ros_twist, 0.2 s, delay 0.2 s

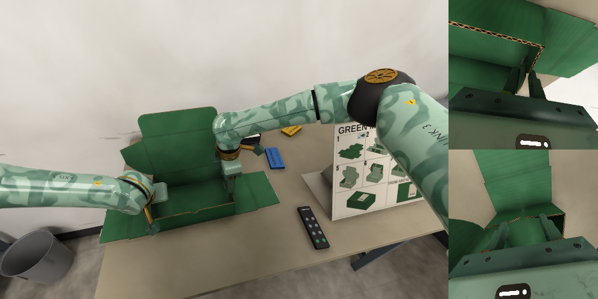R 501 -119 87, 1 0 -100, -100 -1 -1, 65. L 507 117 63, 51 1 -86, -1 100 0, 23. Base. Camera 140 -20 568, 71 -17 -68, -24 -97 0

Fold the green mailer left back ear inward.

right_twist: {linear: {x: 0.000, y: -0.002, z: 0.000}, angular: {x: 0.00, y: 0.02, z: 0.00}}
right_gripper: {position: 0.059}
left_twist: {linear: {x: 0.000, y: 0.000, z: 0.000}, angular: {x: 0.00, y: 0.00, z: 0.00}}
left_gripper: {position: 0.022}
cmd_vel: {linear: {x: 0.000, y: 0.000}, angular: {z: 0.00}}
